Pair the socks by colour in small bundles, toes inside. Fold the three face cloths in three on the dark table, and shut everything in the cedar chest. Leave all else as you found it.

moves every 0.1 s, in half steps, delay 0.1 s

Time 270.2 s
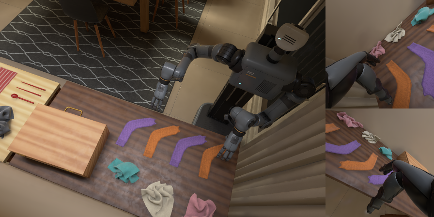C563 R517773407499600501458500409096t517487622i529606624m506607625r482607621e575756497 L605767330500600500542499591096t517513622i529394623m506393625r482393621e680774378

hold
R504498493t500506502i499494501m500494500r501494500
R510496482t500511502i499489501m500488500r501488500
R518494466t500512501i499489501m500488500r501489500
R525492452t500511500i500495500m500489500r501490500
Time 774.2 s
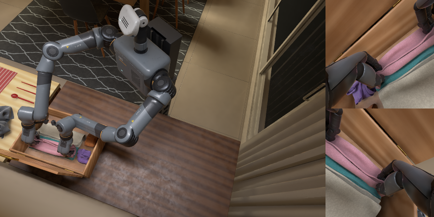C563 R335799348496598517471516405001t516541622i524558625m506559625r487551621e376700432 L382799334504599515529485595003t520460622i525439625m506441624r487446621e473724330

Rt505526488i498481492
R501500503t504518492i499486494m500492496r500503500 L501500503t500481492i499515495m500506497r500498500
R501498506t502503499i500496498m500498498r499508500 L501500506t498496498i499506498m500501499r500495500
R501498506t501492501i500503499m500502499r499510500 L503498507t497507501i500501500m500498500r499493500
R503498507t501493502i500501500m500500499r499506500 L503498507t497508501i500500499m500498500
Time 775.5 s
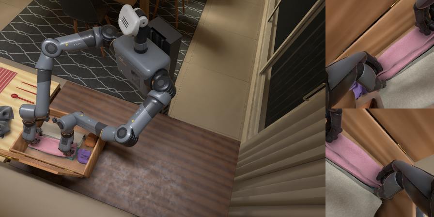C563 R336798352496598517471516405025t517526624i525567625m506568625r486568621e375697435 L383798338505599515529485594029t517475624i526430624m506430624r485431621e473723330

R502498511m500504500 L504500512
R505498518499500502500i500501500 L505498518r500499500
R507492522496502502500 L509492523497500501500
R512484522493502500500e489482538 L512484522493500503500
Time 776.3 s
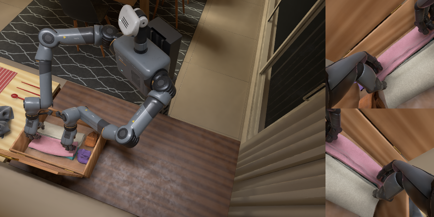C563 R340791358495599509470507405034t517521624i526572625m506572625r485572621e371690449 L387791343502600507529493595034t517479624i526427624m506428624r485428621e475719327

R509454501493500500500 L510454500493500503500
R507454500493500500500 L507454500493500503500
R507454500493500500500 L507454500494500501500e503472492
R509454501493500500500 L509456501494500501500
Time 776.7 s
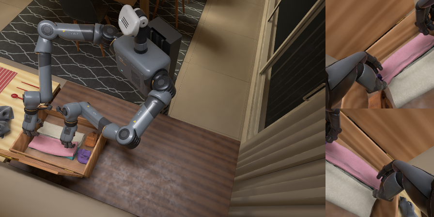C563 R342781358495600503470501405034t517521624i526572625m506572625r485572621e371686456 L389780343500600501529499596034t517479624i526427624m506428624r485428621e476715325

R509458501494500498500 L510458500494500501500
R512466501495500497500 L510464500494500501500
R508474498 L507474500
R504484501498500499500 L506484499
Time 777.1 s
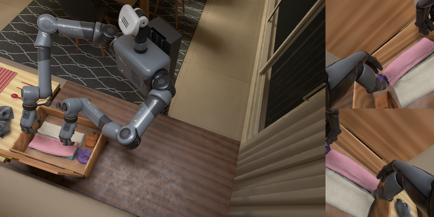C563 R344772358496600498470497405034t517521624i526572625m506572625r485572621e371683460 L391772343499600497529503596034t517479624i526427624m506428624r485428621e478711324

L503492499
R502498501
hold
hold
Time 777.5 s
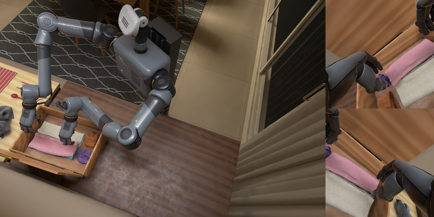C563 R344770358496600498470497405034t517521624i526572625m506572625r485572621e371682460 L391770343499600497529503596034t517479624i526427624m506428624r485428621e478711324

L500498500
R500492500e501488498 L500492500e497488501
R500478500e501476498 L500480500e497476501
R501464498e501464498 L500464500e500466500
R502454501e502456501 L502452501e500458500
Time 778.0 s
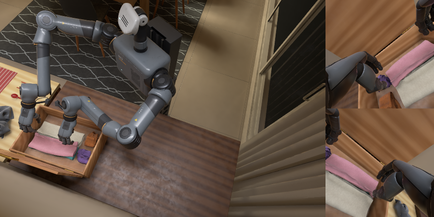C563 R344766357496600498470497405034t517521624i526572625m506572625r485572621e372678460 L391766343499600497529503596034t517479624i526427624m506428624r485428621e478706324

R502450501e502454501 L502450501e500456500
R500456500e502458501 L500456500e500460500
R500462500e500464500 L500464500e500464500
R500464500e500464500 L500464500e500464500
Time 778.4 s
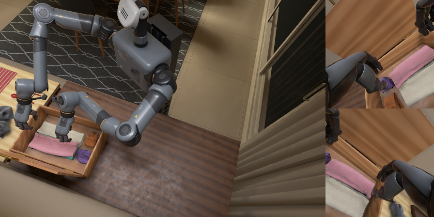C563 R344756358496600498470497405034t517521624i526572625m506572625r485572621e372669460 L391756343499600497529503596034t517479624i526427624m506428624r485428621e478697324

R500466500e500464500 L500466500e500464500
R500464500e500464500 L500464500e500464500
R500464500e500464500 L500464500e500464500
R500462500e500464500 L500464500e500464500
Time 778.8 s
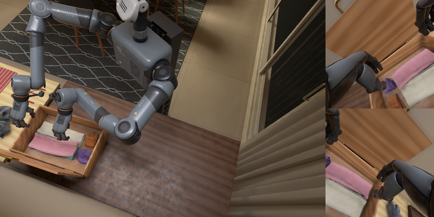C563 R344748358496600498470497405034t517521624i526572625m506572625r485572621e372661460 L391748343499600497529503596034t517479624i526427624m506428624r485428621e478689324

R500464500e500464500 L502466501e500464500
R500464500e500464500 L502464501e500464500
R500472500e498468499 L500470500e500466500
R500484500e497478498 L500484500e499476502
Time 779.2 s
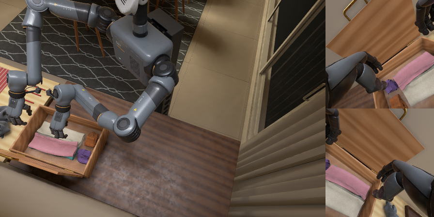C563 R344741358496600498470497405034t517521624i526572625m506572625r485572621e372653460 L391741343499600497529503596034t517479624i526427624m506428624r485428621e478681324

Re498492499 L500496500
hold
hold
hold
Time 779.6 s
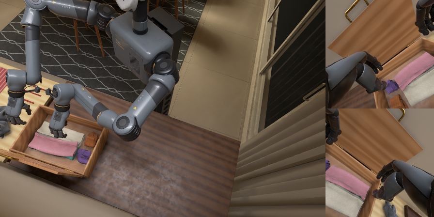C563 R344741358496600498470497405034t517521624i526572625m506572625r485572621e372652460 L391741343499600497529503596034t517479624i526427624m506428624r485428621e478680324

R503496499t500502500i500499500m500499500 L503498499
R507486497497500501500r500496500 L508498491500502500500
R509476494496500502500t500510498i500495499m500497499 L518500481497504501500
R515460488494500501500t500503500i500498500m500498500r500498500 L530500467497504501500
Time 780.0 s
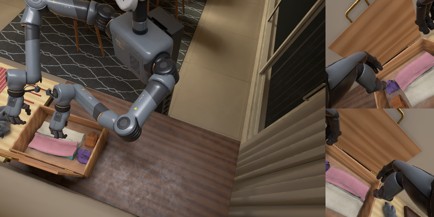C563 R345739357496600497470496405032t517523624i526571625m506571625r485570621e372652460 L392740342499600497530503595034t517479624i526427624m506428624r485428621e479680323

R520446482492498502500t500506499i500497500m500498500r500499500 L539498456499506502500
R523436477490498500500t501513496i499492498m500496499 L547498448500508500500e562486469
R524434475490500500500t500501500i500499500m500499500 L553500446498508499500e568482471
R526434472488500499500t500494502 L555498448497510501500e573486474
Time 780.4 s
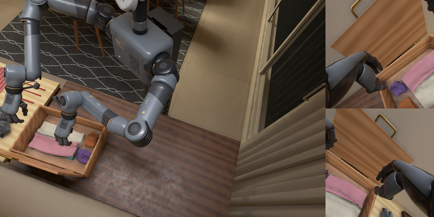C563 R349725352495599490471489405014t517535621i525564623m506567624r486568621e373648463 L403740331498600495536505593034t517479624i526427624m506428624r485428621e493678316

R526434469487500501500m500501501 L556498449497510501500e578486478
R524438468489498502500t500495501 L557500452497510501500e577484482
R525438466491498503500e507482493 L559500455497512501500e581482487
R527438463491500503500e507480490 L561500457499512502500e585482492
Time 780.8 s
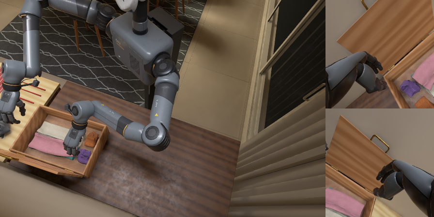C563 R354713346494598482472481406026t517526624i525568624m506569625r486568621e374646464 L413740321497600493542507590034t517479624i526427624m506428624r485428621e506675313

R529436461489500502500e506482487 L563502460499512502500e586482498
R530436460491500503500 L565506462497514501500e584482504
R529432457491500503500 L563508463497514501500
R530436452489500502500 L565510464496514502500
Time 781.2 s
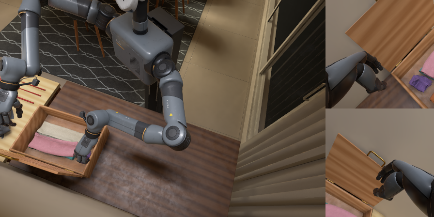C563 R361697336492596474472473408026t517526624i525568624m506569625r486568621e376641460 L429741312495600492552509585034t517479624i526427624m506428624r485428621e529670313

R527442449489500502500 L566514463496516502500
R524452446491500503500 L566514463499516502500
R521462444491500503500 L565516464499516502500
R515478442491500503500 L563516463499516502500
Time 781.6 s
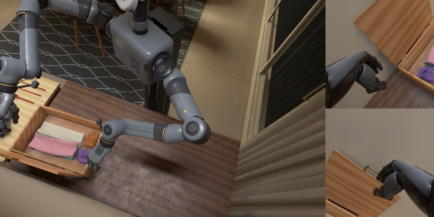C563 R367686324490594467473466410026t517526624i525568624m506569625r486568621e377639452 L443744304493599490562512578034t517479624i526427624m506428624r485428621e546666319

R507492440493500503500e509506448 L561516464499516502500
R501500438494500501500e512506443 L554516466498514503500
R497498440496500502500 L548516472499512502500
R495500453496500502500 L536514479500508500500
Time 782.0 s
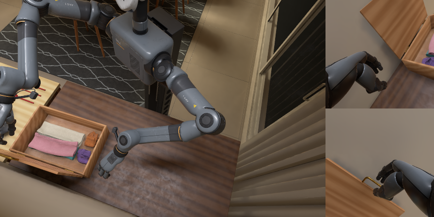C563 R368685312489593464473462411026t517526624i525568624m506569625r486568621e379640443 L454747298490599490569514571034t517479624i526427624m506428624r485428621e555662324

R497500469 L523508487500506500500
R497500486 L511504495
R497498498
hold
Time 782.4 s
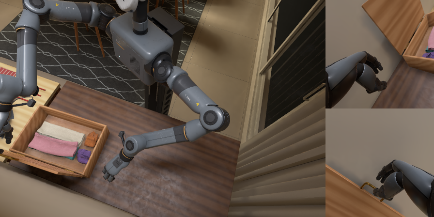C563 R367685306488592463474461412026t517526624i525568624m506569625r486568621e381642436 L459749295490599490572514568035t517479624i526427624m506428624r485428621e559660327

hold
hold
hold
R498504499
R495508497
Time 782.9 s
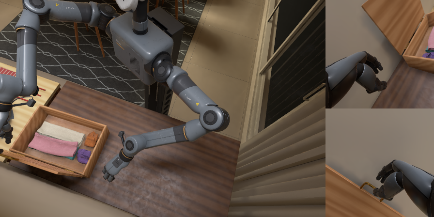C563 R367685306488592463474461412026t517526624i525568624m506569625r486568621e381642436 L459749295490599490572514568035t517479624i526427624m506428624r485428621e559660327

R493514493497500501500
R491518489
R489522488497500501500
R490522486
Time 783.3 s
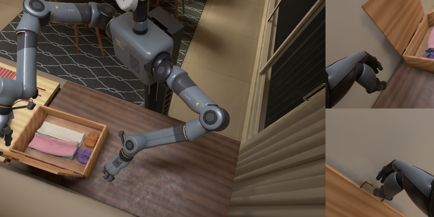C563 R365689304488591461474460412026t517526624i525568624m506569625r486568621e380645434 L458749295490599490572514568035t517479624i526427624m506428624r485428621e559660327

R492526487497500501500
R493526486
R493528488
R495526489
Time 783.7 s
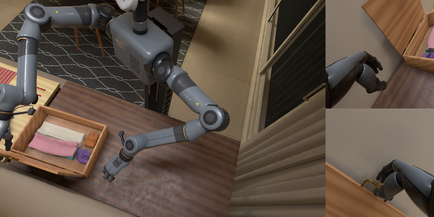C563 R363695301488591460474458413026t517526624i525568624m506569625r486568621e380651431 L458749295490599490572514568035t517479624i526427624m506428624r485428621e559660327

R495524489
R497520491
R499516494
R498510496
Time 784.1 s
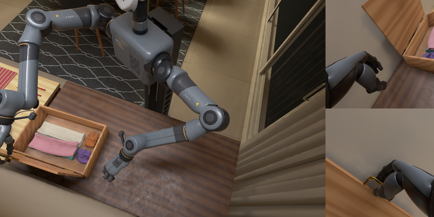C563 R363699299488591460474458413026t517526624i525568624m506568625r486568621e380654429 L458749295490599490572514568035t517479624i526427624m506428624r485428621e559660327

hold
hold
R499504497
R499504497
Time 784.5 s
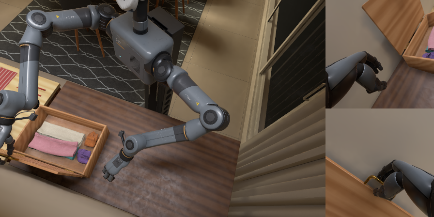C563 R362700299487591459474458413025t517526624i525568624m506567625r486568621e380655429 L459749295490599490572514568035t517479624i526427624m506428624r485428621e559660327

Rt500504500i500498500m500497500r500497500
R501504498t500505500i500496500m500495500r500495500
Rt500506500i500496500m500495500
R502504501t500505500i500496500m500495500r500495500
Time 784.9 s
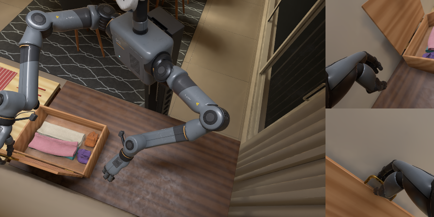C563 R363701298488591460474458413018t517530624i525564625m506563625r486564621e380656428 L458749295490599490572514568035t517479624i526427624m506428624r485428621e559660327

Rt500501500i500496500m500495500r500495500
Rt500499500i500495500m500495500r500495500
R498502499i500495500m500495500r500495500
Ri500495500m500495500r500495500
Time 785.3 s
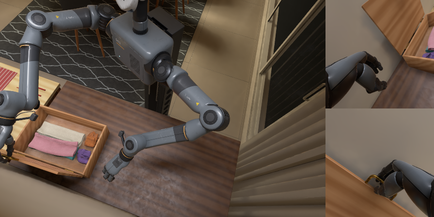C563 R363701299488591460474458413011t517531624i525559625m506557625r486558621e380656428 L458749295490599490572514568035t517479624i526427624m506428624r485428621e559660327

R498502499i500495500m500495500r500495500
Ri500495500m500496500r500495500
Rt500502500i500498500m500499500
Rt501511497i500495498m500498498r500495500
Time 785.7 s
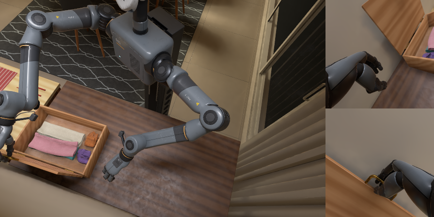C563 R363701299488591460474458413007t517531624i524555625m506552625r487553621e380656428 L459749295490599490572514568035t517479624i526427624m506428624r485428621e559660327

Rt502523492i499489495m500495497
Rt504533486i499483492m500492496r500495498
Rr501493497
R498500499t504532486i499484493m500495498
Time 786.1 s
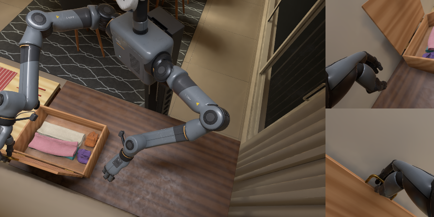C563 R363701299488591461473459413000t517534623i524553624m506547622r487550621e380655428 L459749295490599490572514568035t517479624i526427624m506428624r485428621e559660327

R501500503m500497499
R503500509499500502500
R505498518500500500500e494490515
R505498525502498501500
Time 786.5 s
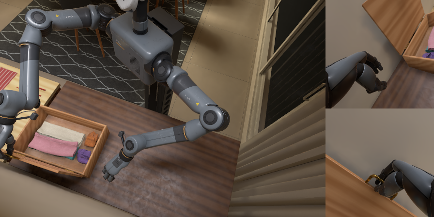C563 R364701301488592463473461412000t517535623i524551623m506545622r487549621e380653430 L458749295490599490572514568035t517479624i526427624m506428624r485428621e559661327

R509498533502498501500
R511500541504500498500t504525488i499485494m500495498r500502499
R512500549507500497500i499485493m500495497
R515500556507500497500i499484493r500502500
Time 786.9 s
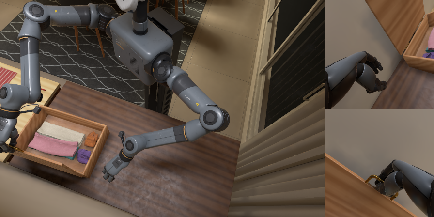C563 R366701310489593466473464411000t516542621i524550624m506547623r487546619e377650437 L458749295490599490572514568035t517479624i526427624m506428624r485428621e559661327

R520504559508500498500t505525488i499484492m500493497
R518506556509500497500
R512504532
R503502509t505526487m500493497
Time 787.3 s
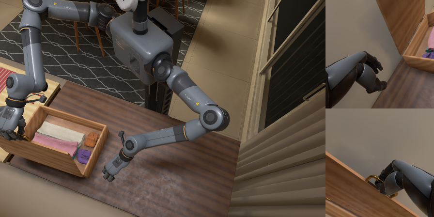C563 R369702320491595470472469409000t516542622i524549624m506547623r487547619e375647445 L458749295490599490572514568035t517479624i526427624m506428624r485428621e559661327

Ri499484492
R500500500
R504500505m500493496
R505502513501500498500
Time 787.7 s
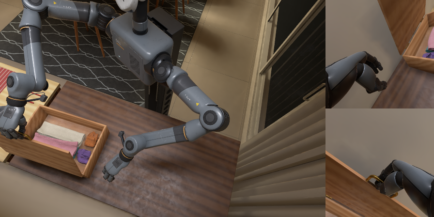C563 R369702321491595471472469409000t516542622i524549624m506546623r487547619e375647447 L458749295490599490572514568035t517479624i526427624m506428624r485428621e559661327

R507504522504500498500
R509506530506500499500m500496497
R512508539506502499500
R516512547507500497500m500493497
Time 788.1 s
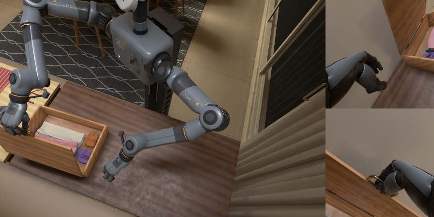C563 R371703327492596474472472408000t516542622i524549624m506547623r487547619e375646451 L458749295490599490572514568035t517479624i526427624m506428624r485428621e559661327

R516518554509500497500
R517520560509500497500
R517524560509500497500e502490540
R519526558512500496500
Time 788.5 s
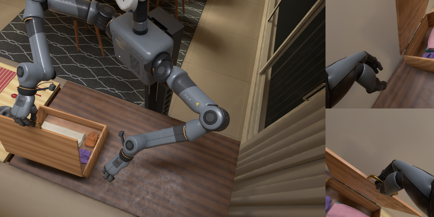C563 R375707338493598479471478407000t516542622i524549624m506546623r487547619e374646458 L458749295490599490572514568035t517479624i526427624m506428624r485428621e559661327

R518528556512500496500m500493496
R518532556509500497500
R516536554507500497500
R516536552507500497500
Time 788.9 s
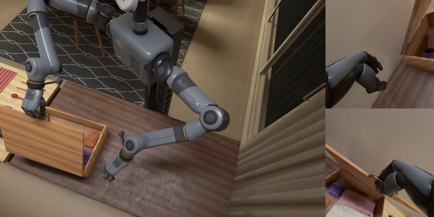C563 R379715352496599486471486405000t516542622i524549624m506546623r487547619e374646469 L458749295490599490572514568035t517479624i526427624m506428624r485428621e559661327

R516540552
R517542550
R516544547
R515546546
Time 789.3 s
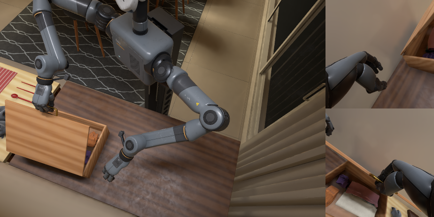C563 R383723364496599488471487405000t516542622i524549624m506546623r487547619e373650477 L458749295490599490572514568035t517479624i526427624m506428624r485428621e559661327

R514550543
R514550541e500522524
R513550538e500522524
R511550534497500501500e500526524
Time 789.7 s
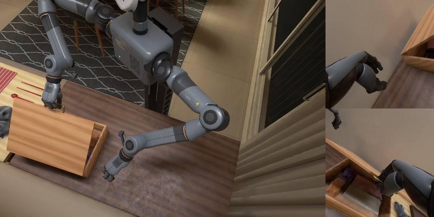C563 R385734373496599488471487405000t516542622i524549624m506546623r487547619e373656483 L458749295490599490572514568035t517479624i526427624m506428624r485428621e559661327

R510548531
R508546527497498501500
R508544524497498501500
R507542522494500501500
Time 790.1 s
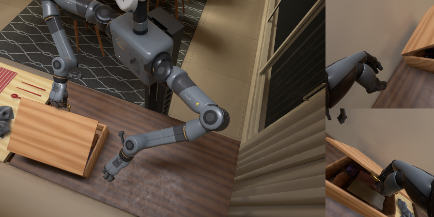C563 R387744379496599486471485405000t516542622i524549624m506546623r487547619e374662488 L458749295490599490572514568035t517479624i526427624m506428624r485428621e559661327

R505536518494500501500
R504528515494500501500t505527487
R503518509496500502500
R501512506497500501500
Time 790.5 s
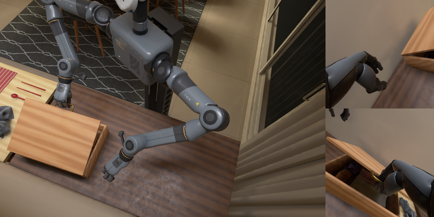C563 R388751382494598482471481406000t516542622i524549624m506546623r487547619e374668490 L458749295490599490572514568035t517479624i526427624m506428624r485428621e559661327

R501506503i499483492
hold
hold
R502504501499500502500m500492496
R502510504496500502500
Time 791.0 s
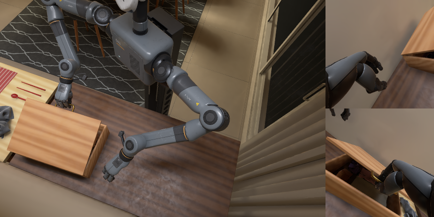C563 R388752382494598481471480406000t516542622i524549624m506546623r487547619e374669491 L458749295490599490572514568035t517479624i526427624m506428624r485428621e559661327

R503520509494500501500
R503528509492500502500
R504534512491500503500
R504536512491500503500t505528486
